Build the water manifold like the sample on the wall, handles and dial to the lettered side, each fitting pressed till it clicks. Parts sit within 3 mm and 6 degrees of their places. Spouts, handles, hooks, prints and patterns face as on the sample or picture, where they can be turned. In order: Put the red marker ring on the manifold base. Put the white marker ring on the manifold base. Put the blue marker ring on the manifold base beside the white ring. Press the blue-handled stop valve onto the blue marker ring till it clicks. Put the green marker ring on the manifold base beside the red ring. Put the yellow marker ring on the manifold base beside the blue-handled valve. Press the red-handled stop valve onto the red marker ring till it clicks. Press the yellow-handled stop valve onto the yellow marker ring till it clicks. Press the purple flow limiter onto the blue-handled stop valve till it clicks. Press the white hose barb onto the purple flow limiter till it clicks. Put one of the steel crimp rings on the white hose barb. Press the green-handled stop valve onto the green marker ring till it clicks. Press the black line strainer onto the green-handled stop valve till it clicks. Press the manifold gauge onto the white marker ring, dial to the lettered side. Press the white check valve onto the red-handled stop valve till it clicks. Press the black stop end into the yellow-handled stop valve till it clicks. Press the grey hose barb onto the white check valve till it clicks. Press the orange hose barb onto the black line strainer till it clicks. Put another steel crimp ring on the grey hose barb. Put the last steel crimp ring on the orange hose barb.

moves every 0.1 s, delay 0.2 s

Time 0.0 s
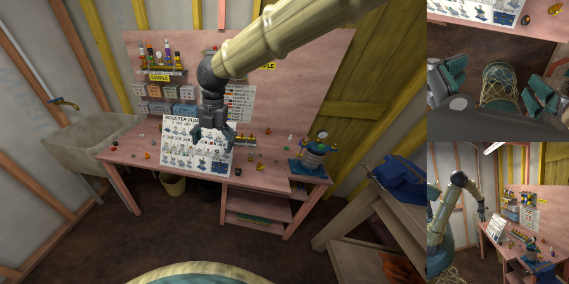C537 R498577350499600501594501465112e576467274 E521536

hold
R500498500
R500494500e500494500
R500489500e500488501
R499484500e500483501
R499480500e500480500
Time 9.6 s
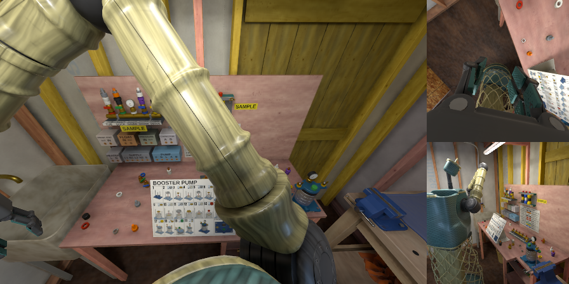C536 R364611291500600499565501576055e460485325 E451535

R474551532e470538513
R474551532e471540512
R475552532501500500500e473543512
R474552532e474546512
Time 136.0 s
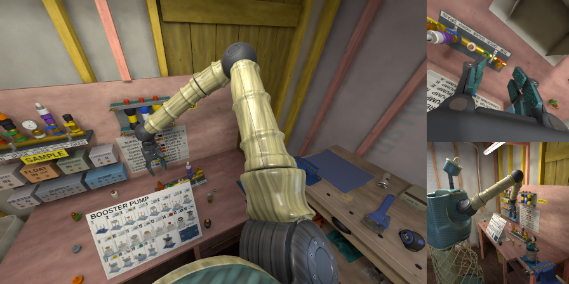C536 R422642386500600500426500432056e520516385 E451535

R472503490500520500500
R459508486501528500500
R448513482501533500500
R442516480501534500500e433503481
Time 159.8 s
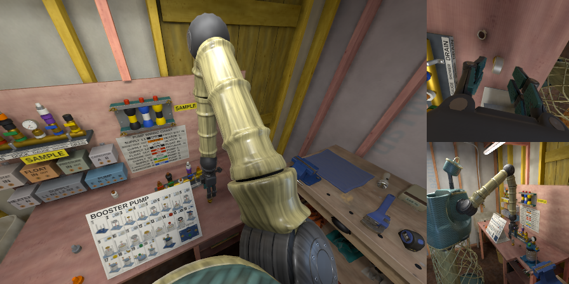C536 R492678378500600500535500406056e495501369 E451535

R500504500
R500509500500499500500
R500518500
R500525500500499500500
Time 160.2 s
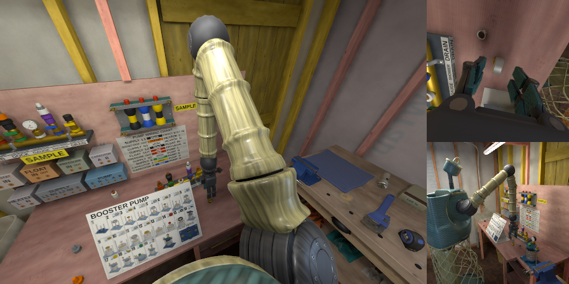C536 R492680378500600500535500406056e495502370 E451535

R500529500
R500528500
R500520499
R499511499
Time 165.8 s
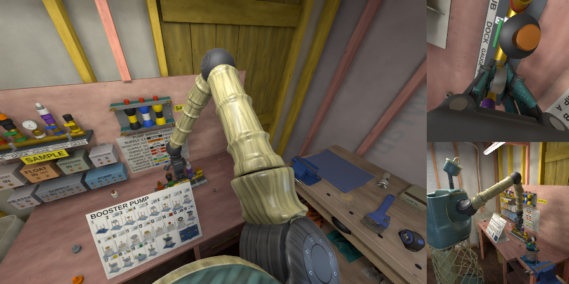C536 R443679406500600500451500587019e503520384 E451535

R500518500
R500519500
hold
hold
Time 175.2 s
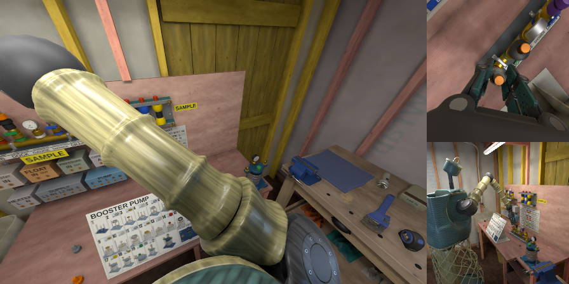C536 R414668389518596523581499441028e428513314 E451535

R500508500
R500512501
R501515501
R501518502
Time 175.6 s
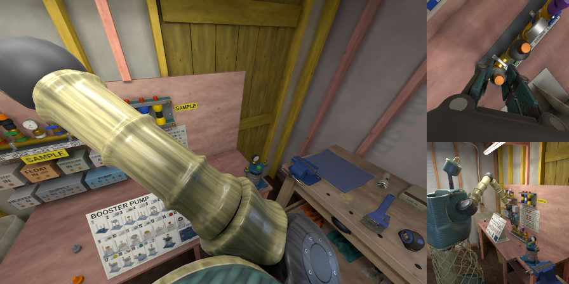C536 R414669390518596523581499441028e427514315 E451535

R501519502
R500516502
hold
hold
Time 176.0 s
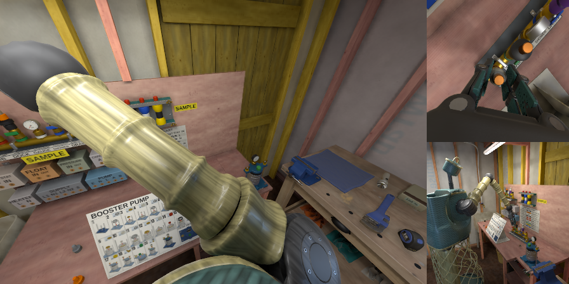C536 R414670390518596523581499441028e427515316 E451535

R500510500
R499505499
R499501499
R499497498
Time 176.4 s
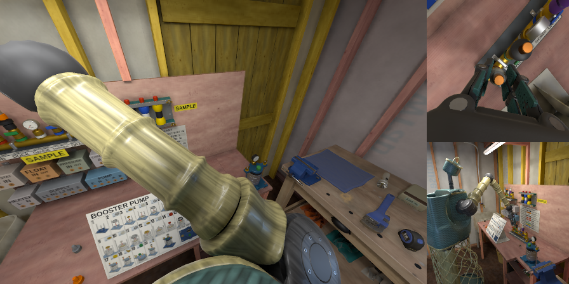C536 R414670390518596523581499441028e427515315 E451535

hold
hold
R499497499500500500528
hold
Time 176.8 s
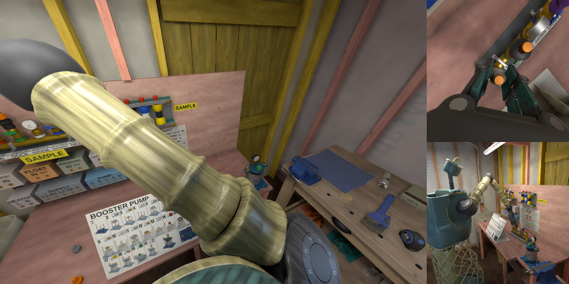C536 R414670389518596523581499441028e427514313 E451535

hold
hold
R500500499
R499496498
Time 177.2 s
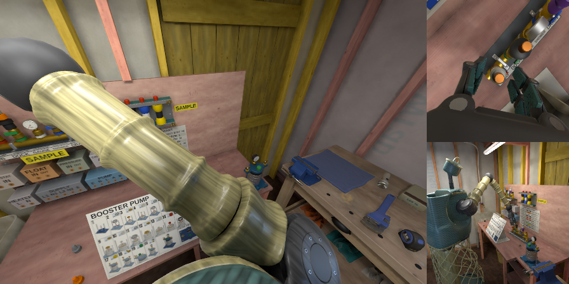C536 R414669389518596523581499441056e427514313 E451535

R498489497
R498479497e510483496
R498470497e517475499
R500466500
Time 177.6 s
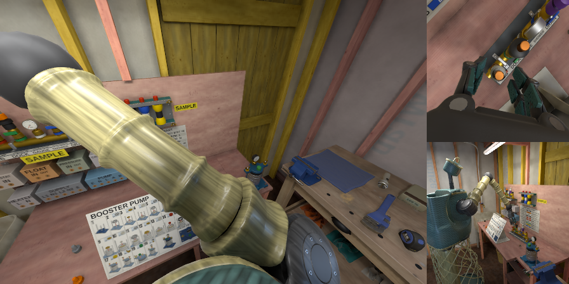C536 R414666388518596523581499441056e428512312 E451535

R502468503
R502476503
R502486502
R501494501
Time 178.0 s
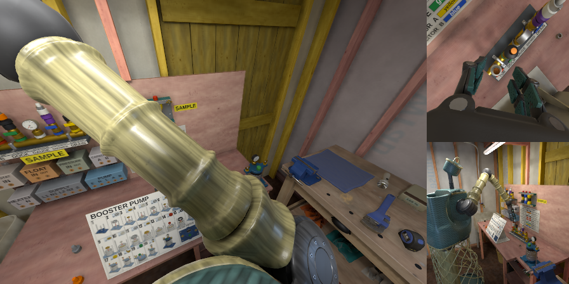C536 R414652389518596524581500441056e434502310 E451535

hold
hold
hold
Re504498505
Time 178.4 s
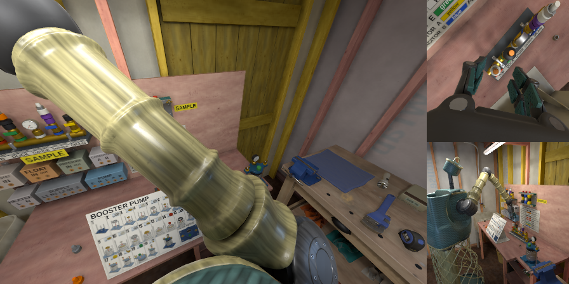C536 R414649389518596523581499441056e436499309 E451535

Re508496511
Re510495514
hold
hold
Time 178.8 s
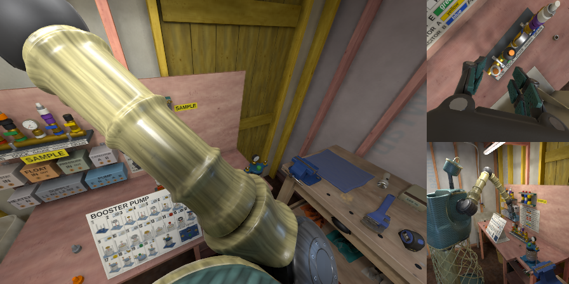C536 R414649389518596523581499441056e438498312 E451535

hold
hold
hold
B500500501
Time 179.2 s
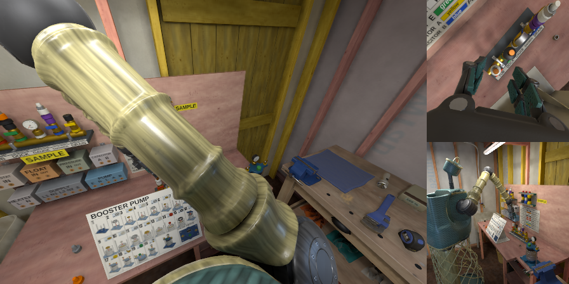C536 R414649389518596523581499441056e440498314 E451535

B500500510
B500500527
R498500499 B500500544
R497500498500500500500 B500500555
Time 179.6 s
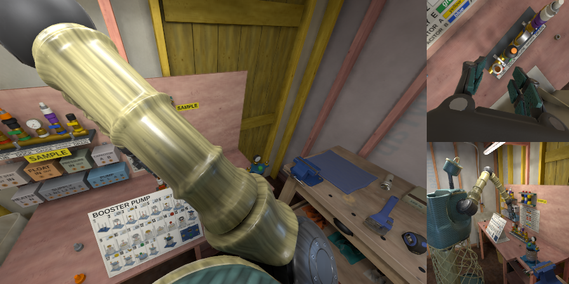C536 R414649389518596523581499441056e440498314 E451535

B500500559
R500499499 B500500555
B500500543
B500500526
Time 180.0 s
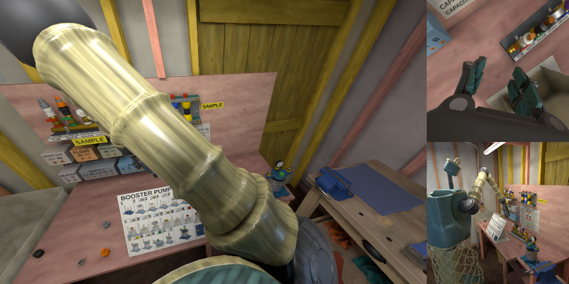C536 R414649389518596523581499441056e442498315 E451535

R502500501
R503500502
hold
hold
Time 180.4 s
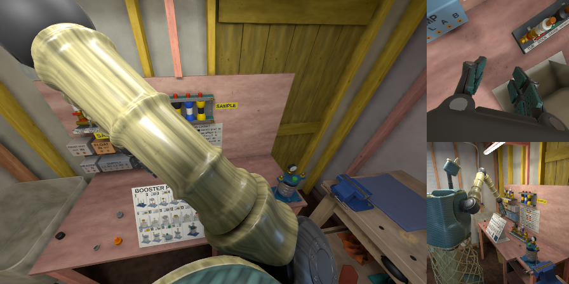C536 R414649389518596523581499441056e440498313 E451535

hold
hold
hold
R495499497500501501500
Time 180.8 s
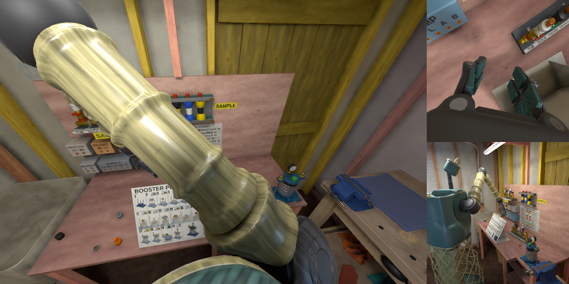C536 R414649389518596523581499441056e440498314 E451535

R487500492499502501500
R475503485499504502500
R464507478499505503500e488510492
R455511474498505503500e490511498
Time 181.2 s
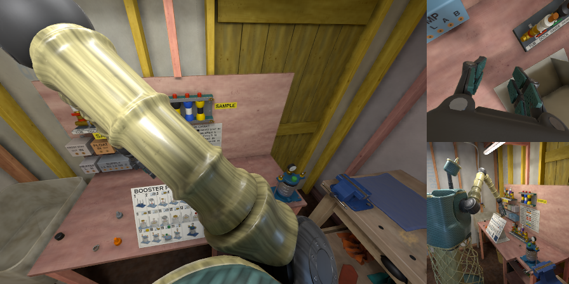C536 R410649387517596522579500439056e439498313 E451535

R450515471498506503500e491514506
R449517471498506504500e490516507
R448517471498506504500e490518508
R448517470498506504500e490521511
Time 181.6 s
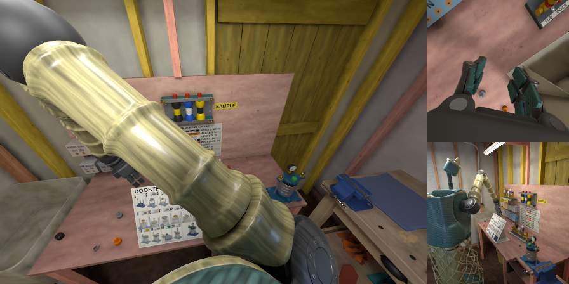C536 R390655375514597518574502432056e434503312 E451535

R449517470498506504500e489522511
R449518471498506504500e488525512
R448519471497507504500e487529511
R448519470497507504500e487532512
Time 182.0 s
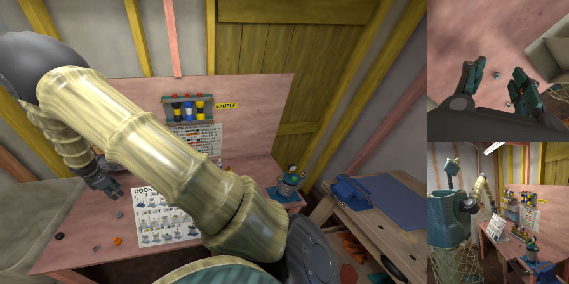C536 R367662361511598514567503426056e429512315 E451535

R449519470498506504500e484534506
R449520471498506504500e482537500
R449520470498506503500e482541501
R449520471497506503500e482543497
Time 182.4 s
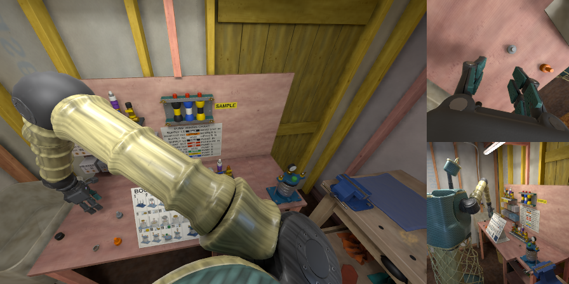C536 R344670348508599509559503419056e422526318 E451535

R449521472497506504500e480545489
R449523471498506504500e480550484
R450522470498506504500e483554488
R455522473498506503500e489556493
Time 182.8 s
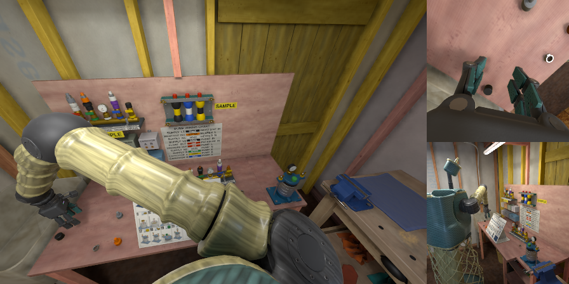C536 R321679335504600505550502413056e414546316 E451535

R462520480498506503500
R475517487498504503500
R486511491499502502500
R494505497
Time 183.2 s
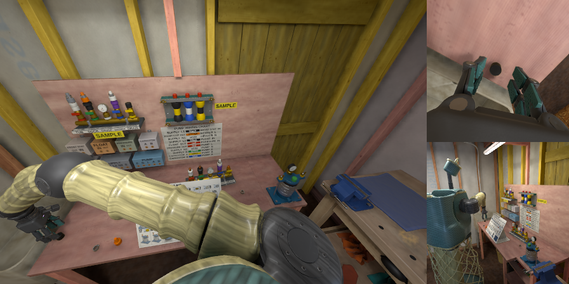C536 R303688325502600501542500409056e408571311 E451535

R499502500500500501500
hold
hold
R503503504
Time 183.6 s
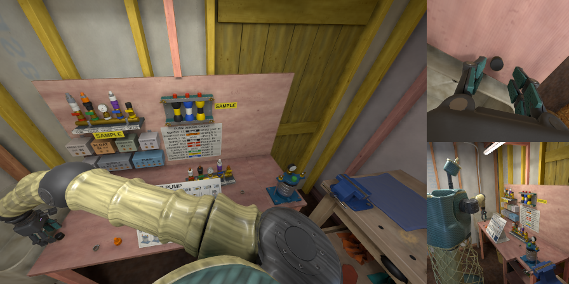C536 R301690324500600500541500409056e406577309 E451535

R506508508
R505515507
R502519502
R500516499
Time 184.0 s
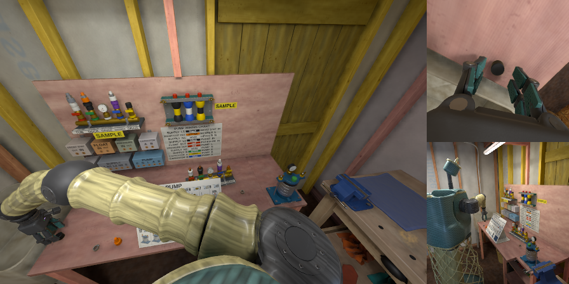C536 R302693326500600500541500409056e407577310 E451535

R500510499
R501505500
hold
hold
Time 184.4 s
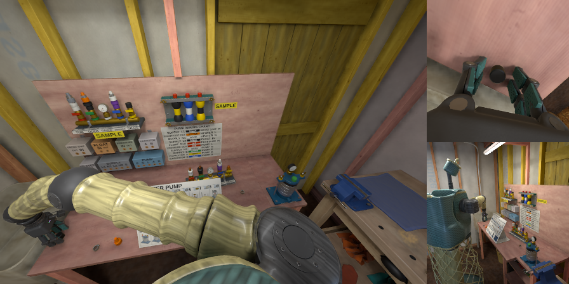C536 R303699326500600500541500409056e407583310 E451535

hold
R500499500500500500460
R500499500500500500460
R500500500500500500460
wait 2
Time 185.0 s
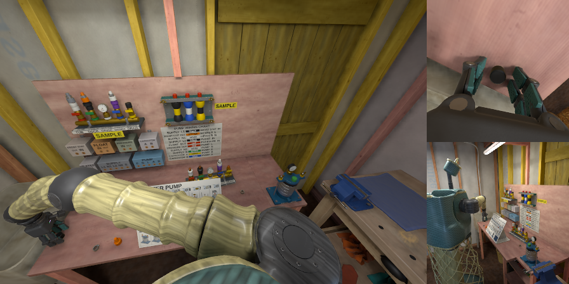C536 R303699326500600500541500409056e407584310 E451535

R500499500500500500460
R500499500500500500464
hold
R500499500
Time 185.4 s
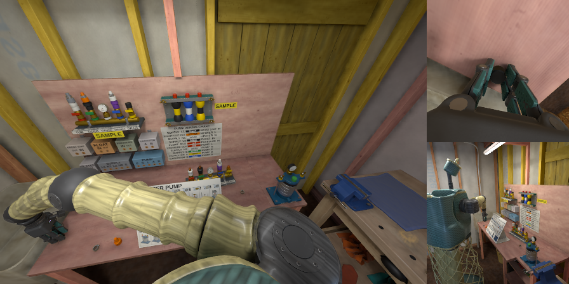C536 R303699326500600500541500409026e407584310 E451535

R501493500
R505487502
R518480508
R532475514
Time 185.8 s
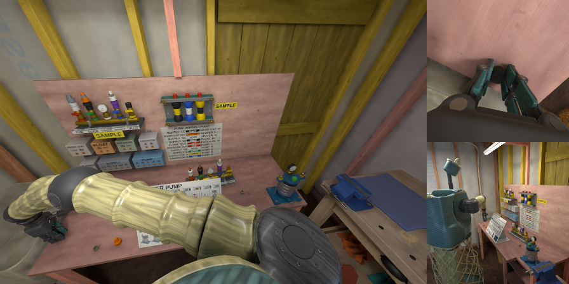C536 R303698326500600500541500409026e407582310 E451535

R542470518e518434525
R549469521499499500500
R552469523499498499500
R552470522
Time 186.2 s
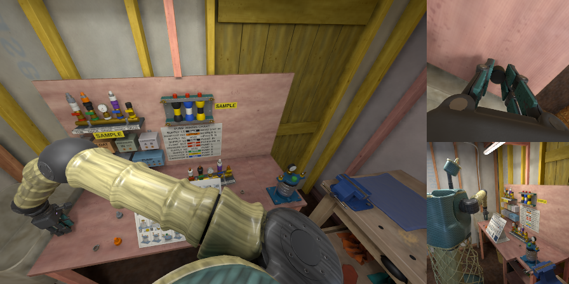C536 R315688332499600501541501409026e411559318 E451535

R552471522500498499500e529450522
R553471523500498499500
R554472523499498499500
R553473523499498499500
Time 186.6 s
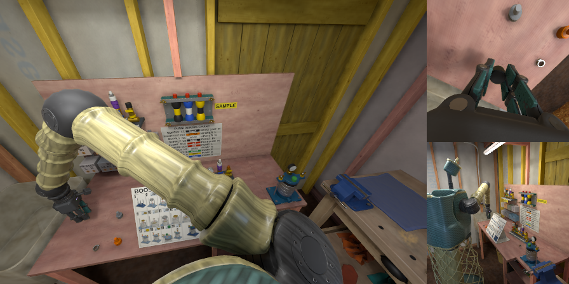C536 R338675342499600501543501410026e423533327 E451535

R553473523e536462519
R554473523500498498500e538465519
R554474523e540467518
R554475524500498499500
